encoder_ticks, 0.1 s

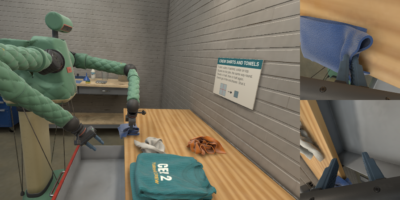R joints 25 100 -82 139 -19 -31 16, 413 -465 846, 66 17 -73, -74 0 -67, 50. L joints 85 -5 -112 87 87 -91 93, 618 -232 859, 0 38 -92, 0 -92 -38, 6. Torso joints 752. Base. Camera 542 -1461 1387, 16 96 -24, 99 -14 7
2332,3180,1115,3625,1835,1697,2225,50,3015,1990,779,3035,3036,1015,3111,6,752,0,0,2048

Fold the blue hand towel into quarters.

2332,3180,1115,3625,1835,1696,2225,50,3027,1987,777,3038,3049,989,3114,7,752,0,0,2048
